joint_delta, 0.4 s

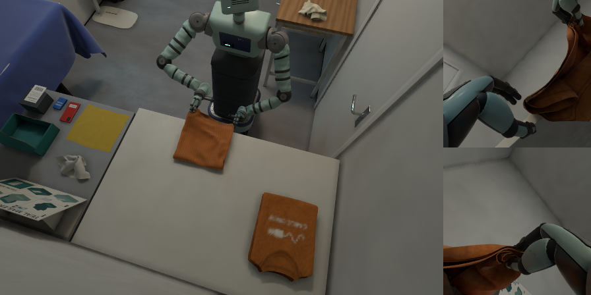R joints 63 45 -78 111 -24 -106 138, 585 -97 92, 97 1 -25, 25 0 97, 0, tips 13 30 105, 17 43 106, 2 42 105. L joints 46 35 -81 84 -52 -119 166, 532 135 -23, 100 0 6, 6 0 -100, 45, tips 13 -10 105, 17 -68 106, 4 -68 105. Torso joints 152. Base. Camera 1285 292 1315, -40 -13 -91, -32 95 1

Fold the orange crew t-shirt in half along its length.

R501501501501501500499499t503528487i498482491m502493496 L513499487504519489499501t500500500i500500500
